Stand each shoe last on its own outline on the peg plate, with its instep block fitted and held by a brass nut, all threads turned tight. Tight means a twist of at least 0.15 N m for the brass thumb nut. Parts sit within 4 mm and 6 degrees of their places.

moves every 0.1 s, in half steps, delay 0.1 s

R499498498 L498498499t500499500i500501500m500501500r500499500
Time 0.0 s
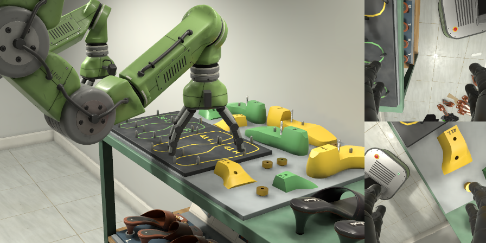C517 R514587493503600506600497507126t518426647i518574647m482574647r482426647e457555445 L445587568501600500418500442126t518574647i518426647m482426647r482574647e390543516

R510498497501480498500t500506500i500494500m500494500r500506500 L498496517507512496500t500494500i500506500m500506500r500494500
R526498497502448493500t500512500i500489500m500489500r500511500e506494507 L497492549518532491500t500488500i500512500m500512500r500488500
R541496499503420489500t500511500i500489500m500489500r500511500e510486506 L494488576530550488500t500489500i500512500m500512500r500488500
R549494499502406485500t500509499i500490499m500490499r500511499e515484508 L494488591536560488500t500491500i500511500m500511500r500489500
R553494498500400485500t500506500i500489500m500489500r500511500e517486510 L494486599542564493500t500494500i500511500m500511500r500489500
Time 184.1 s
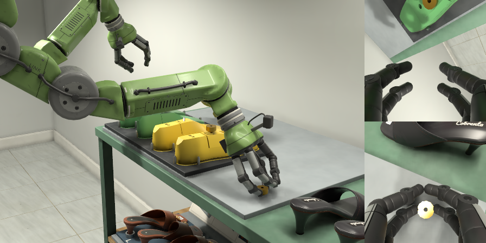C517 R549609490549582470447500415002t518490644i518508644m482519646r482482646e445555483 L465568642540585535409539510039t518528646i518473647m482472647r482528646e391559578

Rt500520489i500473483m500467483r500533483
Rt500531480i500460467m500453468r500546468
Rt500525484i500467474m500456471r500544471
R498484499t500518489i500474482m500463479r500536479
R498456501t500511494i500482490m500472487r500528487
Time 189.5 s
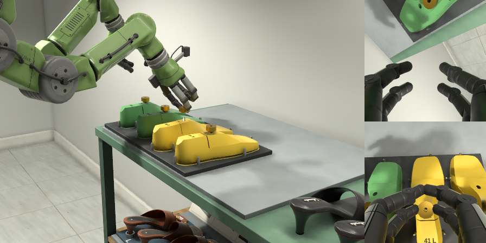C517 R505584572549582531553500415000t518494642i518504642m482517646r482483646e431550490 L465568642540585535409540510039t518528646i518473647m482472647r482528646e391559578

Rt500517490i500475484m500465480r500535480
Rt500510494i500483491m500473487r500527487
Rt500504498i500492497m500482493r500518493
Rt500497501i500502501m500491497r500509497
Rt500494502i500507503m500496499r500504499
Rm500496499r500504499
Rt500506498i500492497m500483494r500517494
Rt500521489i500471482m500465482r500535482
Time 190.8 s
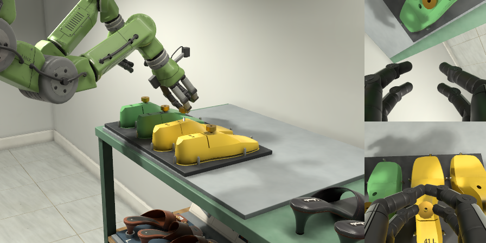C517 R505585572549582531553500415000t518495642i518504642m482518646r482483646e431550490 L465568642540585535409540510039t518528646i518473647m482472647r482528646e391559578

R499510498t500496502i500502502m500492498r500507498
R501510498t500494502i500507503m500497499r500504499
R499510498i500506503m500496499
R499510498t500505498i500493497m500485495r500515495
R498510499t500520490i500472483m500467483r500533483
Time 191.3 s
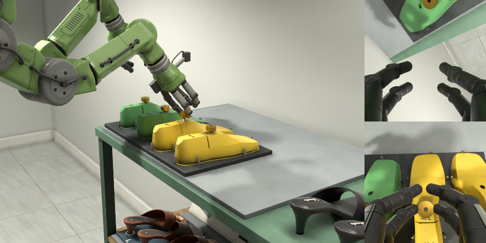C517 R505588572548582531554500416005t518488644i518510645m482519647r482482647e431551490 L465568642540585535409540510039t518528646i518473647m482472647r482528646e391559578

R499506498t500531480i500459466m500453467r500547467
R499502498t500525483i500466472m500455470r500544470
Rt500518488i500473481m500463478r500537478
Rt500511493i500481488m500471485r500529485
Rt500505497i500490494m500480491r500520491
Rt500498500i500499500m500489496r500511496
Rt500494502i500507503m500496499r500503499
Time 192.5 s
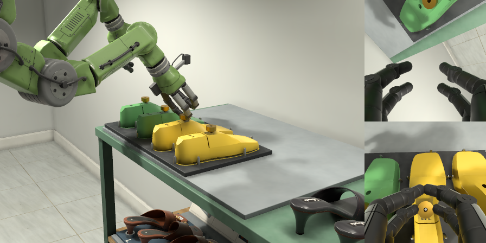C517 R505589572548582531554500416000t518494642i518504642m482518646r482483646e431551490 L465568642540585535409540510039t518528646i518473647m482472647r482528646e391559578

R499498498t500518489i500474482m500463478r500537478
Rt500511493i500483489m500471485r500529485
Rt500504497i500491495m500480491r500520491
Rt500498501i500501501m500490497r500511497
Rt500493503i500507504m500497499r500504499
hold
Rt500503499i500496498m500487495r500513495
Rt500520490i500474484m500469484r500531484
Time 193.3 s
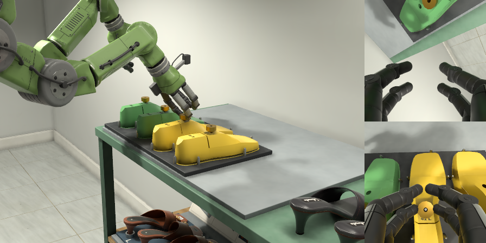C517 R505589572548582531554500416005t518488644i518509645m482519646r482482647e431551490 L465568642540585535409540510039t518528646i518473647m482472647r482528646e391559578

Rt500531481i500460468m500455470r500545469
Rt500525484i500467474m500456472r500544471
Rt500517489i500474482m500464480r500537479
Rt500511493i500482489m500472487r500528486
Rt500504497i500491495m500481492r500520492
Rt500497501i500501501m500491497r500510497
Rt500494502i500507503m500497499r500504499
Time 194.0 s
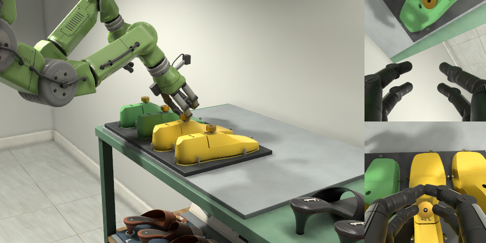C517 R505589572548582531554500416000t518494642i518504642m482517646r482483646e431551490 L465568642540585535409540510039t518528646i518473647m482472647r482528646e391559578

Rt500493502i500508503r500503499
Rt500490503i500511504m500499500r500500499
Rt500486502i500516503m500504500r500496500
Rt500486502i500517502m500506501r500494501
Ri500512500m500506500r500494500
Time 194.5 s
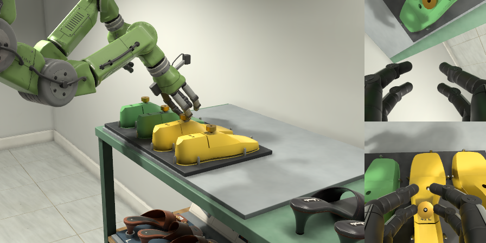C517 R505589572548582531554500416019t518481645i518517647m482520646r482480646e431551490 L465568642540585535409540510039t518528646i518473647m482472647r482528646e391559578

Rt500496500i500505499r500496500
Rt500500501m500501500r500499500
Rt500501500i500499500
R499490496498498501500 L500502494496494501500i500501500m500502500r500499500
R496472495491494505500t500501500i500499500 L502510485486480502500t500493498i500511497m500511497r500489497
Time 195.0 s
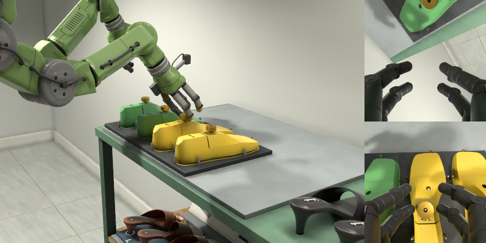C517 R505589572548582531554500416038t518473647i518527647m482525647r482475647e431551490 L465568642540585535409539509039t518528646i518473647m482472647r482528646e391559578

R496464493479486514500t500501500i500499500 L505520474474462503500t500499500i500501500m500501500r500499500
R493474489462472527500 L509530464462444506500t500492498i500512497m500512497r500488497
R492490486450460539500m500501500r500499500 L511536458457430510500t500502501i500496501m500496501r500504501
R489502484451456547500 L513538455458424514500i500496501m500496501r500504501
R489508484457458547500 L512540453461422517500
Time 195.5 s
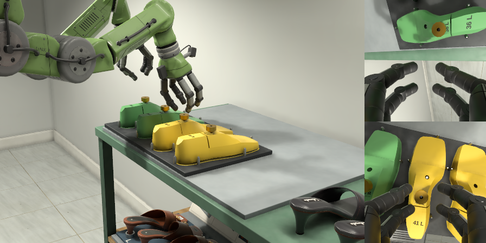C517 R503584569523596513573491432036t518474646i518526647m482525647r482475647e440541499 L466576633521595522415529456028t518523646i518479645m482479645r482521645e398556580

R490506486467464538500 L512540453468422521500r500503501
R491502490478476527500 L509534458475428521500
R493498491491490513500 L505524465482444517500
R496498495497498505500 L502516477491464511500
R497498497 L499506488495482505500
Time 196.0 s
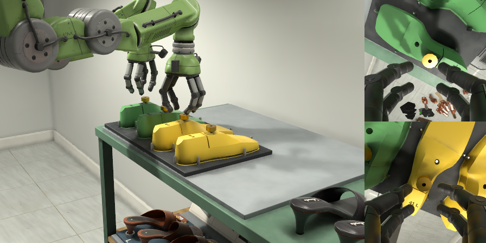C517 R501586566497600494588500452036t518474646i518526647m482526647r482474647e452528511 L468586622495600504456501410035t518526646i518475646m482475646r482526647e408549582

hold
L498498499
hold
hold
hold
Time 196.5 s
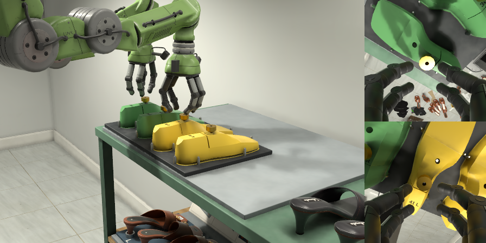C517 R501586566497600494588500452036t518474646i518526647m482526647r482474647e452527511 L468587622493600502460499408035t518526646i518474646m482475646r482526647e409548582

R498500499
L499496496
hold
hold
hold
R497510497 L495508497
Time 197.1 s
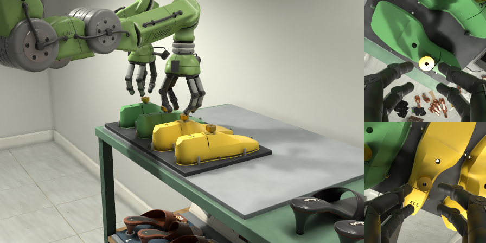C517 R501586566497600494588500452036t518474646i518526647m482526647r482474647e452528511 L468586621494600502460500408035t518526646i518474646m482475646r482526647e409548582

R497520497t500502500i500497500m500497500r500503500 L491518496t500498500i500502500m500503500r500497500
R497526497t500508500i500495500m500495500r500505500 L493524498502500499500t500492500i500505500m500505500r500495500
R497522497t500505500i500495500r500505500 L498522499t500496500r500495500
R497514497t500505500i500495500m500495500r500505500 L499512498t500496500i500505500m500505500r500495500
Rt500499500i500495500m500495500r500505500 Lt500496500i500505500m500505500r500495500
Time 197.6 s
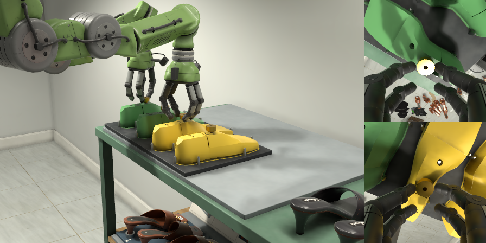C517 R500591566496600494588500452026t518479646i518522647m482521647r482479647e452530511 L468592621493600503460500408026t518521646i518479646m482479646r482522647e408552581

Rt500506498i500491497m500491497r500509497 Lt501500500i500501500m500501500r500499500
R499498498500504500500t500520491i500472487m500473487r500527487 L498498499500506500500t500490497i500514495m500514495r500486495
R496498501500530500500t500531483i500458473m500461474r500539474 L501498502500532500500t500477489i500532484m500530484r500469484
R491498505499562498500t500532483i500457472m500467478r500533477 L504498505500562500500t500468482i500543472m500540473r500459473
R490498509501592498500t500531484i500459474m500474483r500527483 L507498509500592500500t500472485i500539476m500526483r500474483
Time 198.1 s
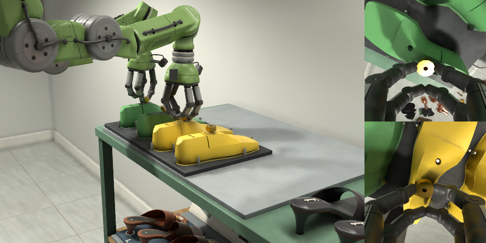C517 R500592566495600494579500439019t518482645i518517645m482505640r482495640e452531511 L468592622494600504446500416019t519518646i518483646m482495641r482505641e408552581

R491496511502612499500t500529485i500460476m500475485r500525485 L510498508500612500500t500473487i500537479m500523487r500477487
R494496514500620500500t500527486i500461477m500477486r500524486 L514498505500620500500t499475488i500535481m500521489r500479489
R498496515500622500500t500526487i500463479m500478487r500522487 L515498502500620500500t499477490i500534483m500519490r500481490
R502496514499622498500t500525488i500464481m500479488r500521488 L514498498500620500500t500478490i500532484m500518490r500482490e498488501
R504498513499620498500t500524489i500466482m500480489r500520489 L515496496499620498500t500480491i500529486m500516492r500484492e498488501
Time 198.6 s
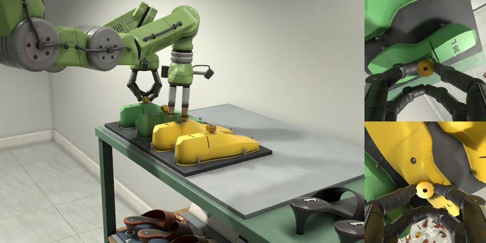C517 R498592570493600501487500401019t518483645i518518646m482505641r482495641e452537511 L472592624500600507400500504019t518517646i518483646m482495641r482505642e408551581

R508498512500620500500t501523490m500481490r500519490 L514498492499622498500t500482492i500527487m500513493r500487493e498490501
R509496510502622499500t501522490i500467483m500482490r500518490 L511498487500622500500t500483493i500525489m500511494r500489494e499490502
R512498507499622498500t500521491i500469485m500483491r500517491 L508498485502620499500t500485494i500523490m500510495r500490495e498488501
R514498505499622498500t500520491i500471486m500485492r500515492 L506498484502620499500i500522491m500509496r500491496e499486502
R515498500500622500500t500519492i500473487m500487493r500513493 L501498481500620500500t500486495m500508497r500492497e500486500
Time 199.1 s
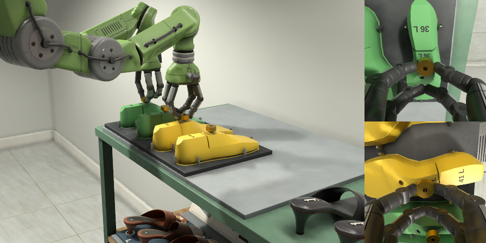C517 R501592574498600506405500468019t518483646i518518646m482505641r482495642e453543512 L476592621507600503460500592019t519517646i518482646m482495642r482506642e407548581

R515498496500620500500t500518493i500474488m500488494r500512494 L497498482500620500500i501521492r500493497e501484504
R514498492500620500500t500517493i500475489m500489495r500511494 L493498483500622500500t500487495i501520492m500507497e501482504
R511498489500622500500r500511495 L491498484500622500500t499488496i501518494m500505498r500495498e500480500
R508498485500622500500t500516493i500476490m500490495r500510495 L488498485500620500500t499490496i501516494m500503498r500497498
R508498483500620500500t500516494i500477491m500491496r500509496 L484498488500620500500t500491497i501514495m500501499r500499499
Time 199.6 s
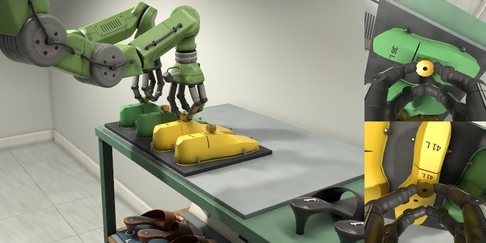C517 R506592573505600505430500572020t518482646i518518646m482506642r482495642e453546512 L475592617505600495565500576020t518517646i518481647m482494643r482506643e406544580

R503498482500620500500t500515494i500478491m500492496r500508496 L483500490500622500500t500493498i501513496m500499500r500501500
R499498482498622501500 L482500495500622500500i501512496
R495498483498622501500t500514495i500479492m500493497r500507497 L481498499500622500500
R493498483500622500500t501513495i500480492m500494497r500506497 L480500501500622500500i501512496
R489498484500620500500i500481492 L483500507500622500500
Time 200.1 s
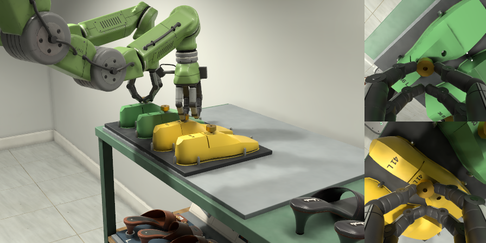C517 R507592568506600498534500594020t518482646i518518646m482506642r482494642e454548513 L470592615498600493597500474021t518518647i518482647m482493643r482508643e406538580

R486498487500618500500t501513496i500482493m500495498r500505498 L484500509500618500500i501511496
R485500492500602500500t500512496i500483493m500496498r500504498 L488500510500602500500t500493497i501511496
R488498493500582500500t500509497i500487496m500497499r500503499 L492500508500582500500t500495498i501508497
R491500496500552500500t500503499i500496499m500499500r500501500 L495500505500552500500t500498499i500503499
Rt500499500i500501500m500501500r500499500 L497500503500522500500t500501500i500499500m500499500r500501500
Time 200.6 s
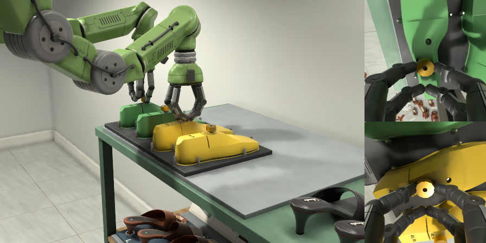C517 R504592565502600494595500530021t518482647i518519647m482507642r482494643e454550513 L467592618493600498538500408021t518518646i518481646m482493643r482508643e405533580

R501498502500478500500t500499500 L501498496500480500500t500501500i500499500m500498500r500502500
R505500503500440500500t500498500i500501500m500502500r500498500 L504498491500440500500t500502500i500498500m500497500r500503500
R510500506500408500500t500498500i500502500m500502500r500498500e500500500 L508500490500408500500t500502500i500498500m500497500r500503500e505508503
R511498509500388500500t500496500i500504500m500504500r500496500 L509498489500388500500t500505500i500496500m500492501r500508501
R510496512500380500500t500498500 L511498489500380500500t500503500m500490503r500510503
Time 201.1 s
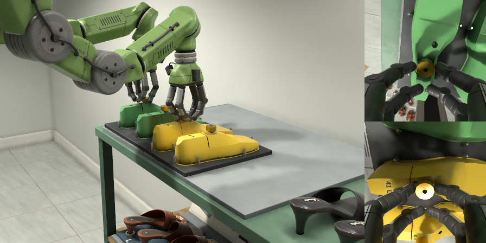C517 R506592567505600495572500569026t518479647i518521647m482509643r482491643e454550513 L469592617495600495575500434027t518521647i518479647m482490643r482511643e405534580

R506498513500380500500i500502499m500507501r500493501 L514498490500378500500i500498500m500490503r500510503
R501498512500380500500m500508502r500491502 L515498496500378500500m500493502r500507502
R497498513500380500500m500509503r500491503 L515498500500380500500m500495501r500504501
R494498516502378499500i500500501m500507503r500493503 L514498505500380500500i500501500m500497501
R491500513500378500500i500500501m500505502r500495502 L512500507500380500500r500502501
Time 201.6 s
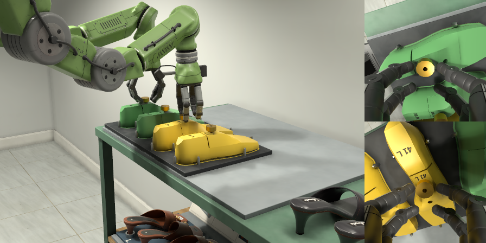C517 R507592571506600502470500595031t518477647i518524646m482519645r482481645e454549513 L473592616502600493592501538032t518524647i518476647m482478646r482522646e406540580

R488498510500380500500m500503501 L511498511500378500500
R484498509500380500500r500498500 L508498512502378499500
R483498505500380500500 L504498513502378499500
R482498501500378500500m500501500 L500498515500380500500
R482498497501378502500 L495498514500380500500
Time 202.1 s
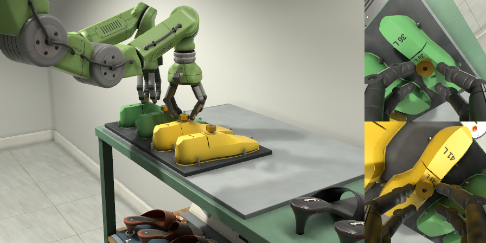C517 R503592574501600506401500514031t518477647i518524647m482523646r482477646e453546513 L476592619507600500505500600031t518524647i518477647m482477647r482523647e407546581

R482498495501380502500 L494498514500378500500
R483500490500380500500 L489500513500380500500
R486498487502378499500 L486498510502380499500
R489498484500380500500 L483498507502380499500
R491498482500380500500 L482498503500378500500
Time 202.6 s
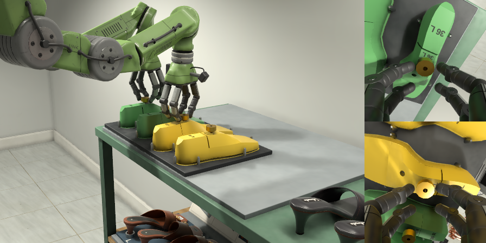C517 R499592572495600504444500417031t518477647i518524647m482523646r482477646e453543512 L474592623503600506413500548031t518524647i518477647m482477647r482523647e407549581

R495500481500378500500 L482498501500378500500
R499498482500378500500 L482498497500380500500
R503498482500380500500 L483500492500380500500
R505498482501382502500t500503500i500497500m500498500r500502500 L485498490500382500500t500497500i500503500m500503500r500497500
R508498485500398500500t500505500i500494500m500495500r500504500e502458499 L489498489500398500500t500495500i500505500m500505500r500495500e505504503
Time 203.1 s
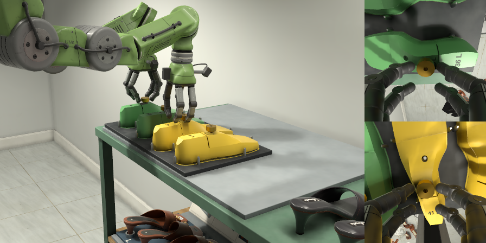C517 R499592568494600497550500414031t518477647i518524647m482523646r482477646e452537511 L469592623496600506418500442031t518524647i518477647m482477647r482523647e408552581

R508498490500418500500t500505500r500504500 L490498488500418500500t500495500i500505500r500495500
R502498493500448500500t500501500i500495500m500495500r500504500 L493498491500448500500t500495500i500505500m500505500r500495500
R501500496500474500500t500507498i500490497m500492498r500508498 L496498495500474500500t500490496i500514495m500513495r500486495
R499498498500490500500t500520491i500472486m500475488r500525488 L497498497t500479490i500530485m500529485r500471485
Rt500527487i500463479m500467481r500533482 L498498499500498500500t500473486i500538478m500534480r500466479
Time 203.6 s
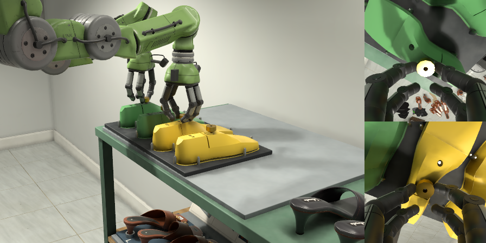C517 R501592566497600494588500452022t518481647i518519647m482515645r482485645e452531511 L468592621494600503460500408020t518518646i518482647m482488644r482511644e408553581

Rt500520491i500472486m500482491r500518491 Lt500478489i500533482m500519489r500481488
Rt500514495i500480492m500495499r500505499 Lt500479491i500531485m500516492r500483492
Rt500510497i500485495m500501501r500499501 Lt500480492i500528487m500514494r500485494
Rt500509497i500486495m500501501r500499501 Lt500481493i500527488m500513495r500487494
Rt500509497i500488496m500502501r500498501 Lt500483493i500525489m500511495r500489494
R498496499t500508498i500489497m500503502r500497502 L498496499t500486494i500521491m500508496r500492496
Rt500507498i500490497r500497502 Lt500489496i500516494m500503499r500497499
Rt500506498i500490497m500503501r500497501 Lt500491497i500513496m500501500r500499500
Rt500505498i500492497m500504501r500496501 Lt500492498i500511497m500499501r500501501
Ri500493498m500504501r500496501 Lt500493498i500510497m500498501r500502501
